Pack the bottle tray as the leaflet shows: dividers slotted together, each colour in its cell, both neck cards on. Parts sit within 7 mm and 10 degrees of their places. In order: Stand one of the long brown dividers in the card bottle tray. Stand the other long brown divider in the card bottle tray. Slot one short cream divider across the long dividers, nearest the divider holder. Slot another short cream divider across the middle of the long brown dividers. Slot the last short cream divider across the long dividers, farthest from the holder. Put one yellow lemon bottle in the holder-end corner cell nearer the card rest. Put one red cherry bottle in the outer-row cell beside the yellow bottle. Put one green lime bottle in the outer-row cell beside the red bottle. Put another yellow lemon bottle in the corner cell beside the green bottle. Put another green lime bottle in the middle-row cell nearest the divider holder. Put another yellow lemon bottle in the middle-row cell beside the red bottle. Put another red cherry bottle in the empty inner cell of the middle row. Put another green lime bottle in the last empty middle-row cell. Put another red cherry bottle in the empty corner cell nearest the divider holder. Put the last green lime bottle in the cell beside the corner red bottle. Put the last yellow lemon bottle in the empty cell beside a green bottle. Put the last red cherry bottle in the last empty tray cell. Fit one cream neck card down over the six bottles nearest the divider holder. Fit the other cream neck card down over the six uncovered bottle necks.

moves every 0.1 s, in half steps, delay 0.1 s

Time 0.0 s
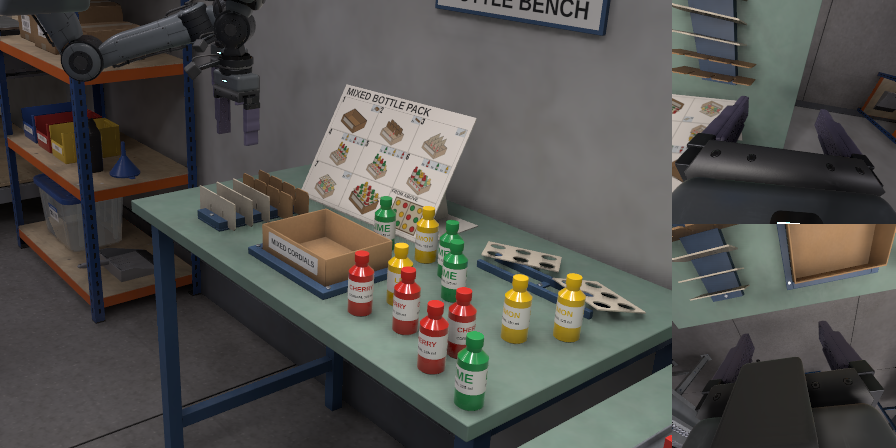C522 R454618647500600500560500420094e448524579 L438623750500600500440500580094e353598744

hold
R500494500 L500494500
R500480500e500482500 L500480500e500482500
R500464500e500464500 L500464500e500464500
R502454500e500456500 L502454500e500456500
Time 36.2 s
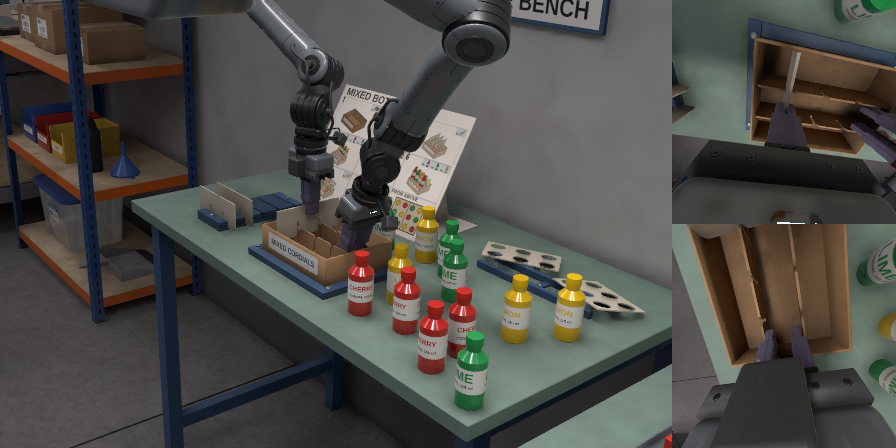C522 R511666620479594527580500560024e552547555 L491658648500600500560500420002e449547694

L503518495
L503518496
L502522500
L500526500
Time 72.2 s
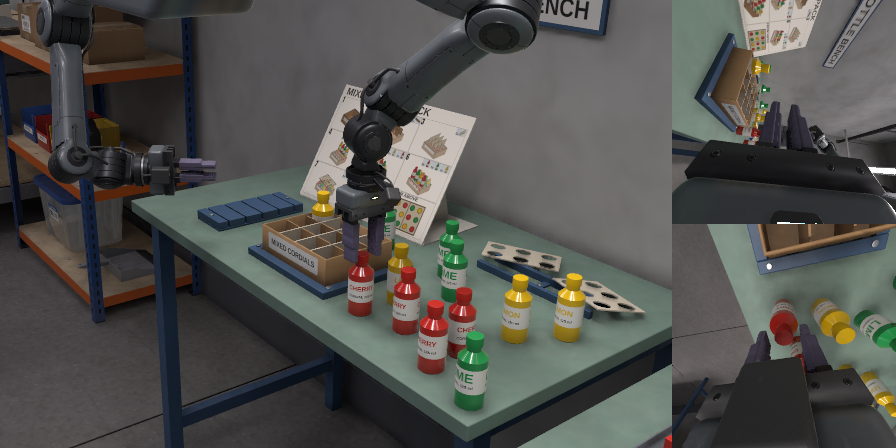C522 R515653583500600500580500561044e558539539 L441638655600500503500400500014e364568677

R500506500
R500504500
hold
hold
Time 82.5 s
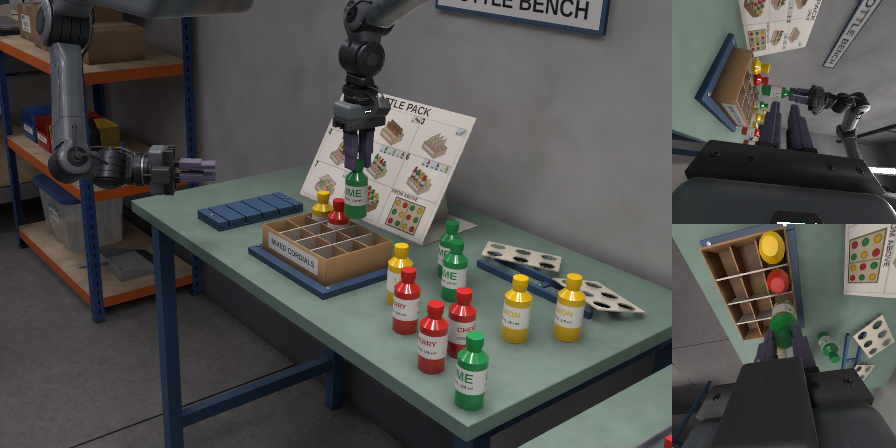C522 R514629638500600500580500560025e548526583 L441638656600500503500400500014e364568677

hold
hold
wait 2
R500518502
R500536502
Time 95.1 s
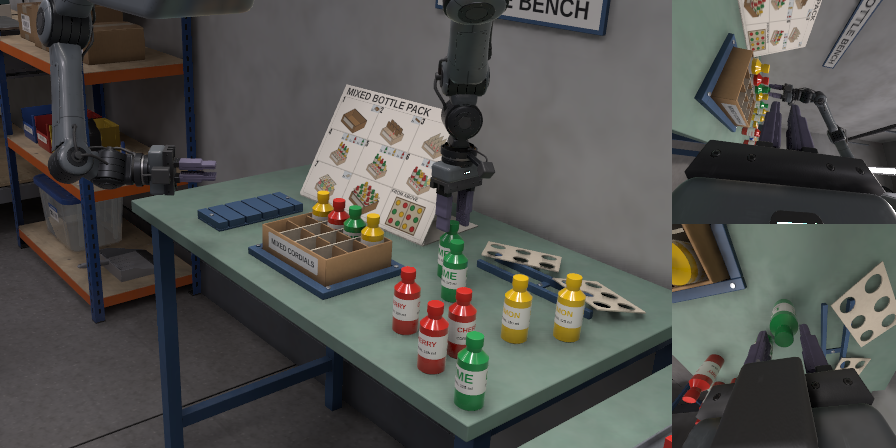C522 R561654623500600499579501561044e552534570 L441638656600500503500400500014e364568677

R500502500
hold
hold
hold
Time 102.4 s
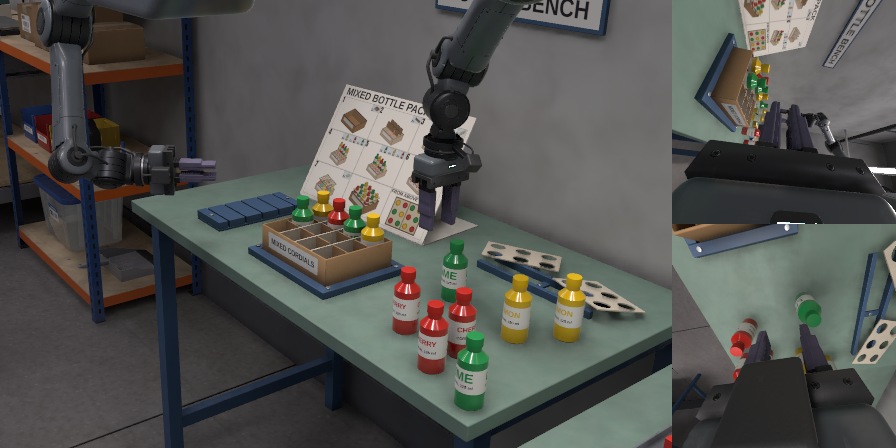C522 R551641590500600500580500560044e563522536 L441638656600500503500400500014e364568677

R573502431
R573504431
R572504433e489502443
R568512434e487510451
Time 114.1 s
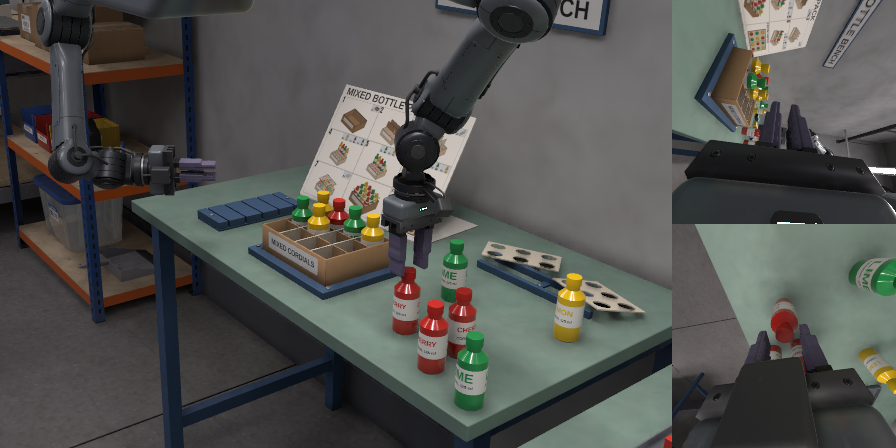C522 R534652567500600500580500560044e558532516 L441638655600500503500400500014e364568676

R500510500
R500510500
R500510500500500500475
R500508500
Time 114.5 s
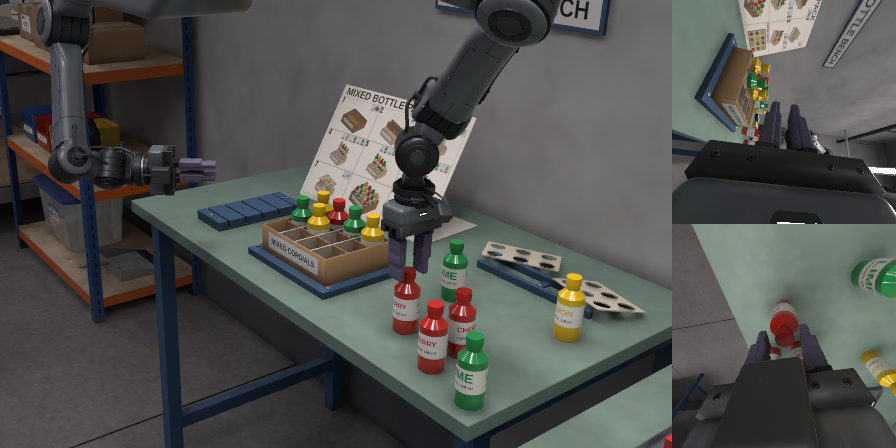C522 R534654567500600500580500560044e558533516 L441638656600500503500400500014e364568676

hold
hold
hold
hold
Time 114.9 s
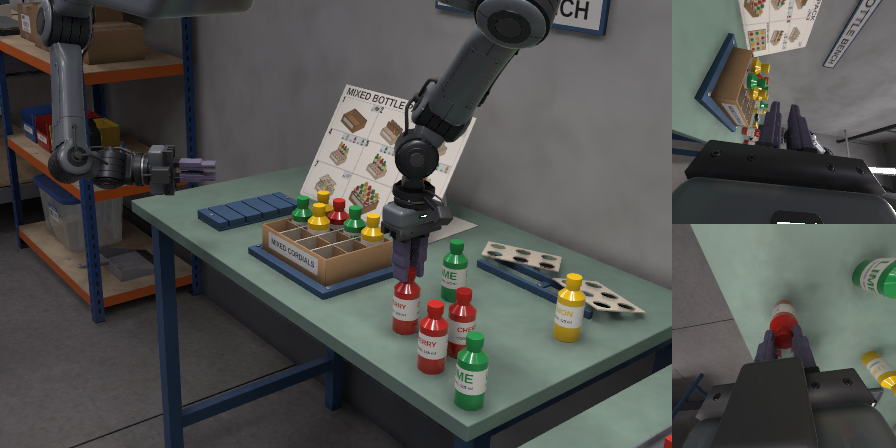C522 R534655567500600500580500560025e558533517 L441638656600500503500400500014e364568676

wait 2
R500474500500500500490
R500444500
R502420502e506458479
R499406506e508450481
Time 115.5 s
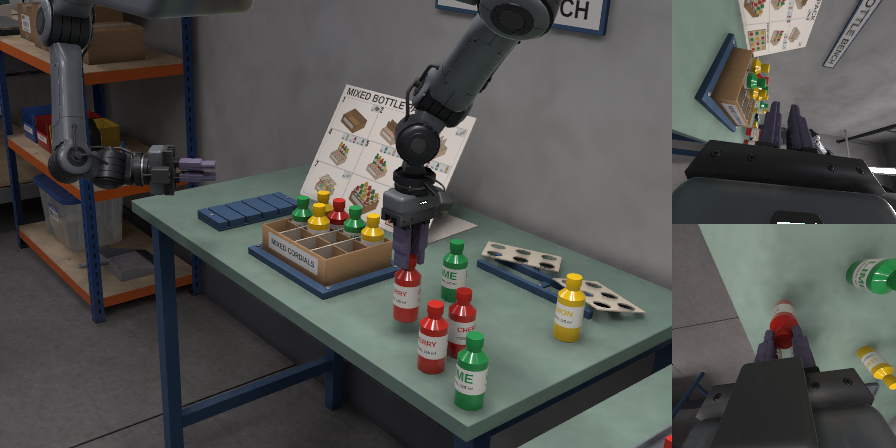C522 R534646567500600500580500560025e558530514 L441638656600500503500400500014e364568676

R493402517e509452496
R484408531
R473426554
R465446575
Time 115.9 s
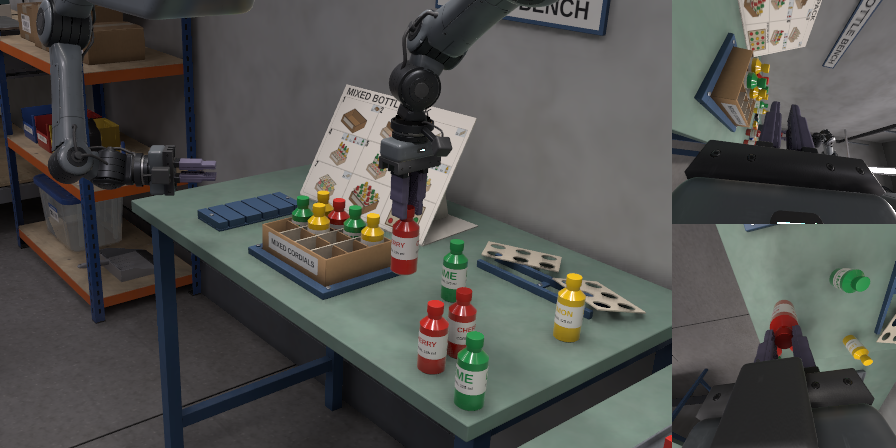C522 R532626572500600500580500560025e560520513 L441638655600500503500400500014e364568677

R458468588
R455486591e507504618
R455496591e497508620
R455498593e488512614
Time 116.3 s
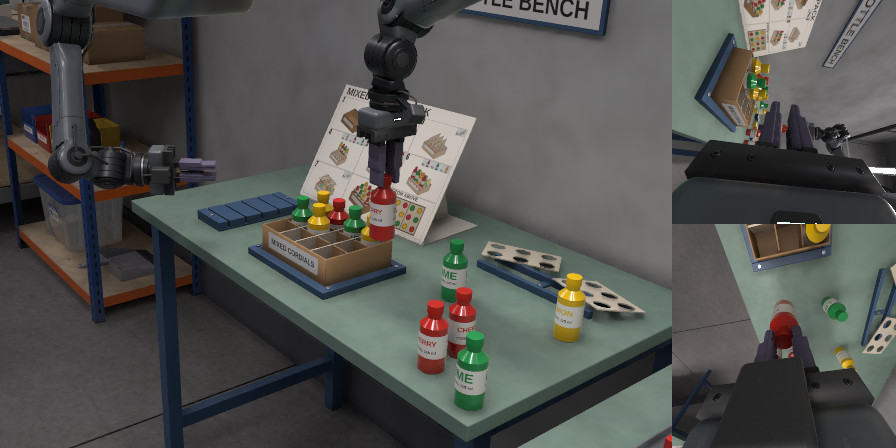C522 R524620588500600499580500560025e563520535 L441638656600500503500400500014e364568677

R454500591e481512606
R453498593e473506605
R455498591e467488608
R458502590e462486600
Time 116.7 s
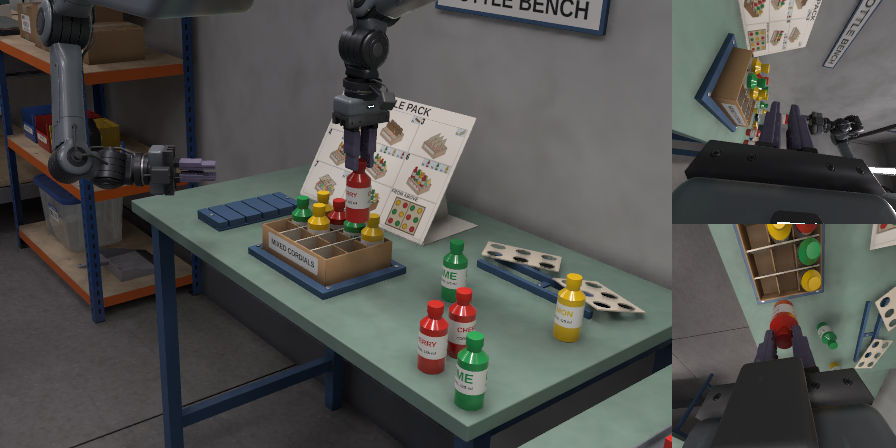C522 R512620612500600499580501560025e559522560 L441638656600500503500400500014e364568677

R461518584e457510585
R463534572e458524567
R477540544
R492540519
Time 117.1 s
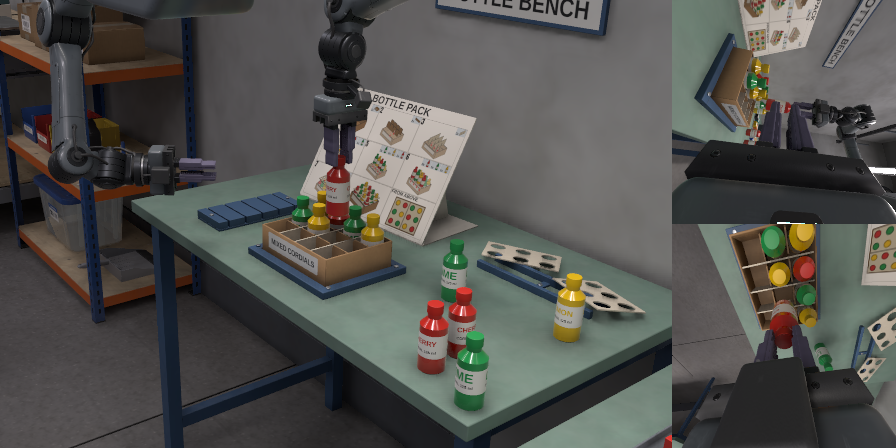C522 R504624628500600499580501560025e550523580 L441638656600500503500400500014e364568677

R499526504
R500510500
R500502500
hold
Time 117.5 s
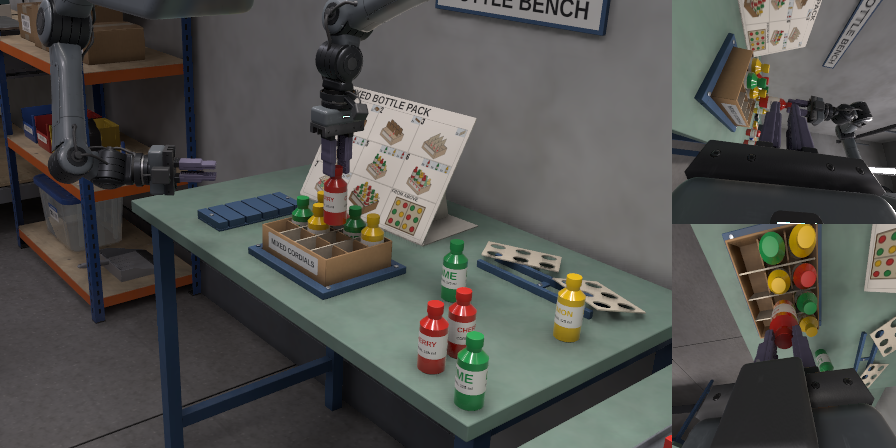C522 R503630630500600500580500560025e547527582 L441638655600500503500400500014e364568677

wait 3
R502516498
R502534498
R500542500
R500540500
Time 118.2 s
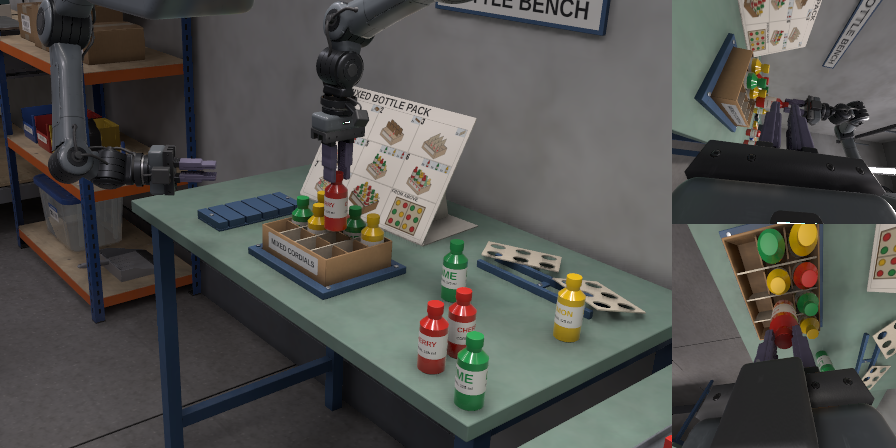C522 R504634630500600500580500560025e547529582 L441638655600500503500400500014e364568677

R500544500
R500550498
R500550500
R500546500e484522507
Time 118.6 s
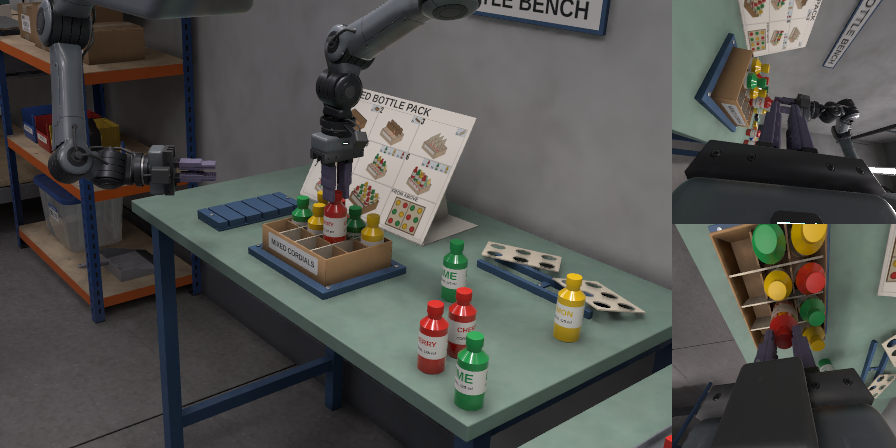C522 R504644630500600500580500560025e544536582 L441638655600500503500400500014e364568677

R500538500
R500528502502500498515
R500516500
hold
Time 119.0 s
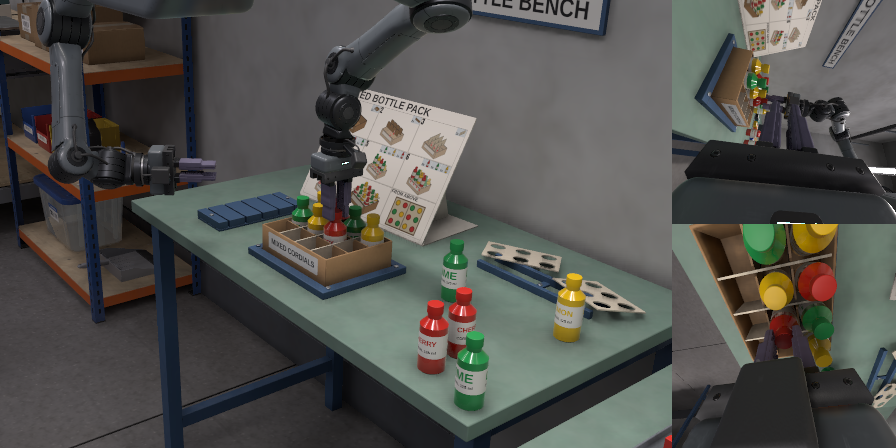C522 R504652630500600500580500560025e541540583 L441638656600500503500400500014e364568677

hold
hold
hold
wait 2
R500474500
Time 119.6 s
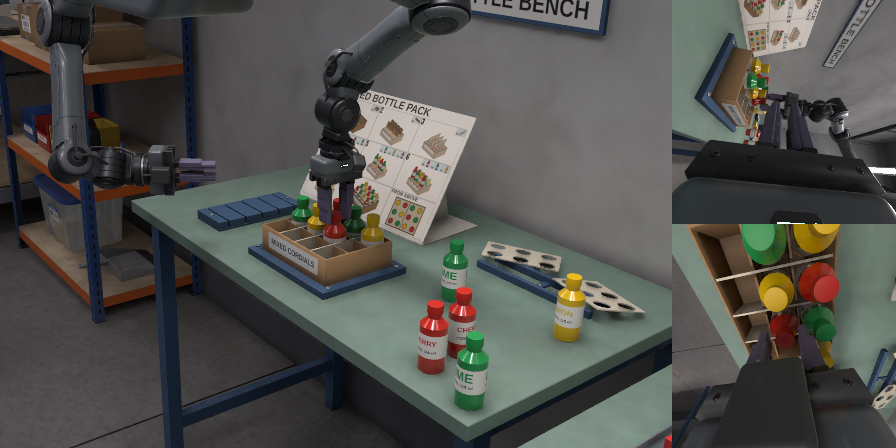C522 R504654630501600501580499560040e541541583 L441638655600500503500400500014e364568677

R504446499
R523436488
R543440476498500502504
R567464462e544460454
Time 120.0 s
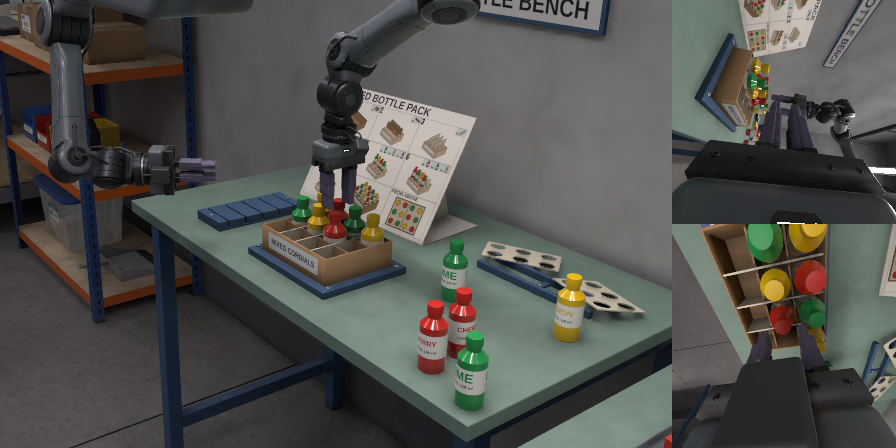C522 R506644629501600501580499560040e546535581 L441638656600500503500400500014e364568677

R580492455500500500500e542472441
R585504450e538482434
R587506450e534482433
R589506450e529482434
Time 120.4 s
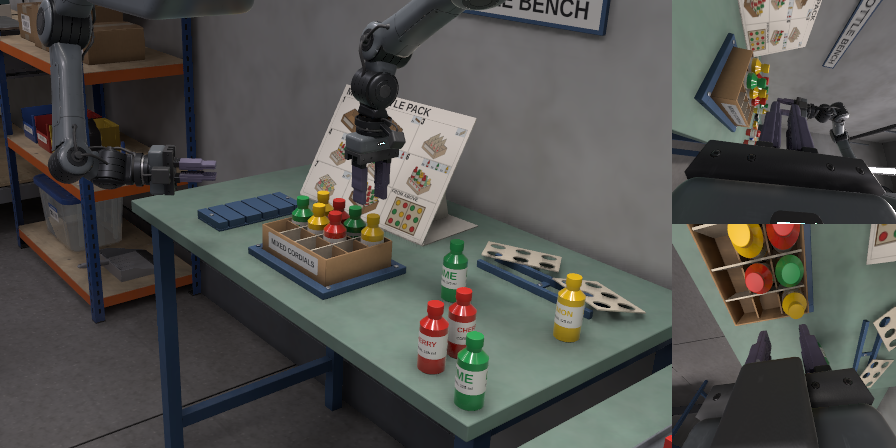C522 R522640620500600500580500560044e555528568 L441638655600500503500400500014e364568677

R589504452e525482438
R589504450e520482441
R587506450
R585514454
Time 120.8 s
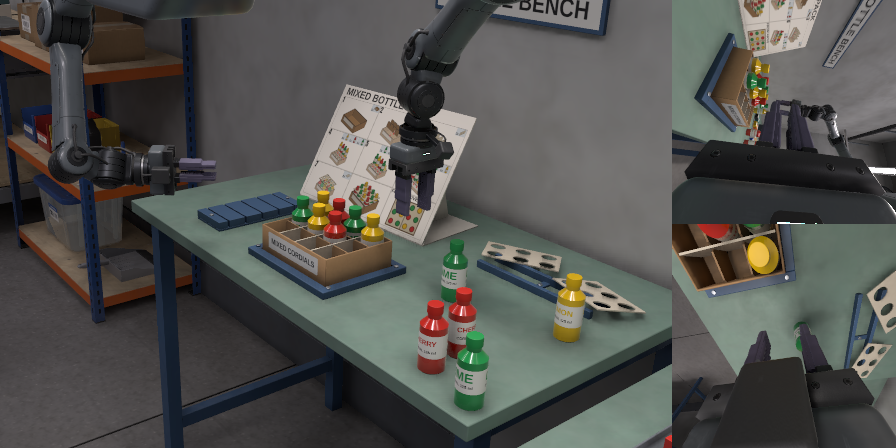C522 R540641610500600500580500560044e561524554 L441638656600500503500400500014e364568677

R576524458
R551534471e498526471
R525536485e494534487
R509526494
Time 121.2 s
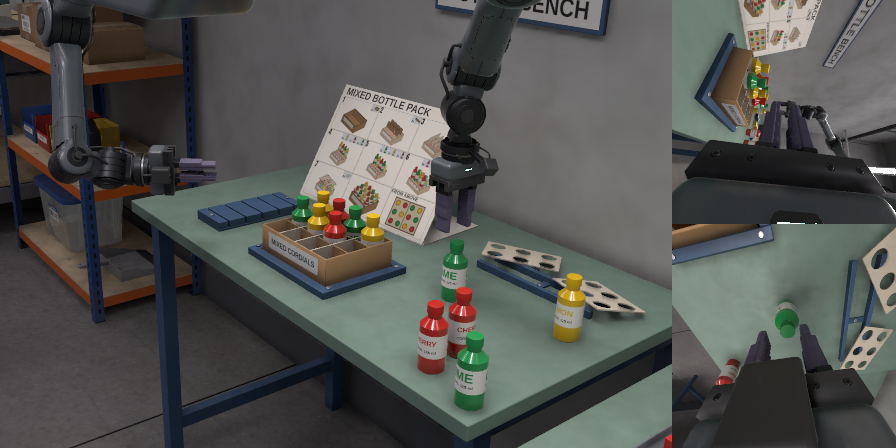C522 R558646599500600500580500560044e562526545 L442638655600500503500400500014e364568677

R504510501
hold
hold
hold
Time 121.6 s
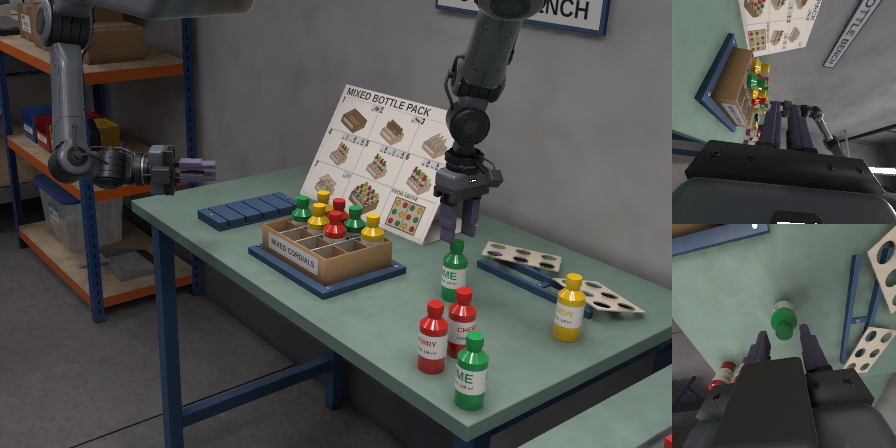C522 R560649599500600500580500560044e561529545 L441638656600500503500400500014e364568677

hold
R500500500
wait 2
R500502500
R500506500
R500510500
R500512498
R502512498
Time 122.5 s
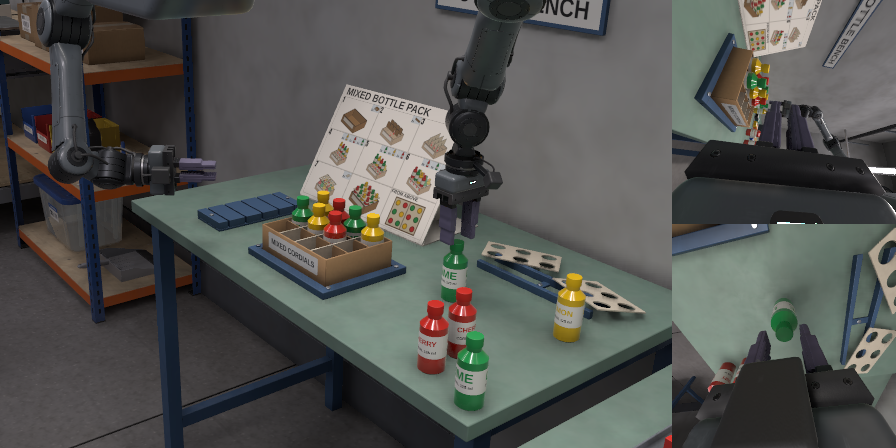C522 R560651599500600500580500560044e561530545 L441638656600500503500400500014e364568677

R502510500
R500510500
R500510500
R500510500500500500475
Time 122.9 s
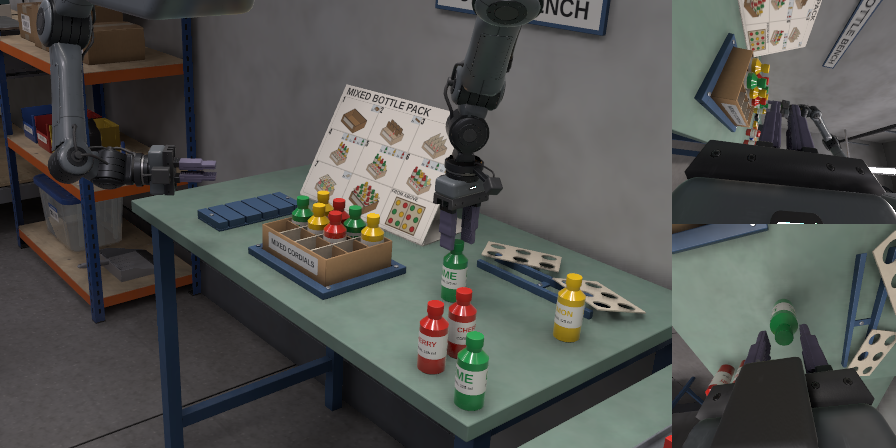C522 R560653599500600500580500560044e560531546 L441638656600500503500400500014e364568677

R500506500
R500504500
hold
hold
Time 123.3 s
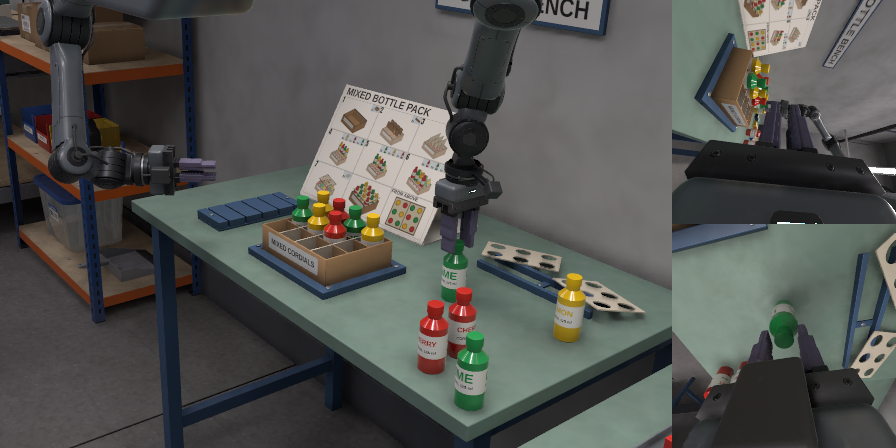C522 R560655599500600500580500560038e560532546 L441638656600500503500400500014e364568677

hold
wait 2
R500476500500500500490
R500450500
R502426500
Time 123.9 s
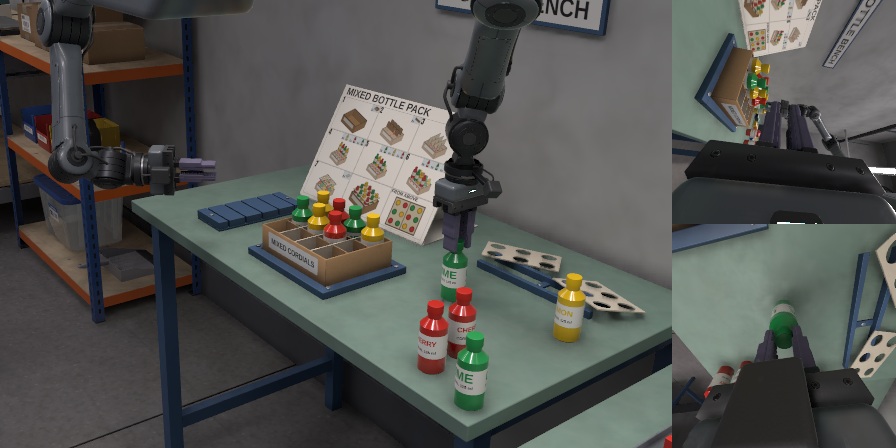C522 R560653599500600500580500560025e560531545 L441638656600500503500400500014e364568677

R498412502e514442480
R487406506e511444484
R475410511e508450489
R455424520e504466501
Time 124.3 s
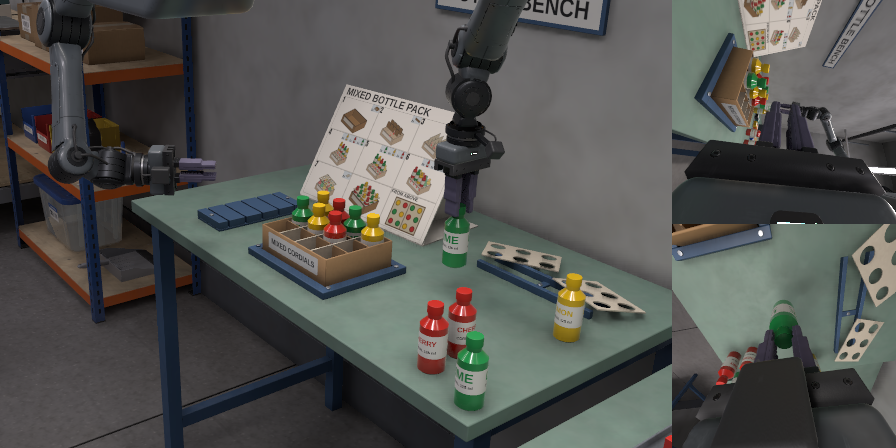C522 R559637599500600500580499560025e563520540 L441638655600500503500400500014e364568677

R438438526e501478516
R424460532e497490538
R417480537e493502554
R413492540e490510563
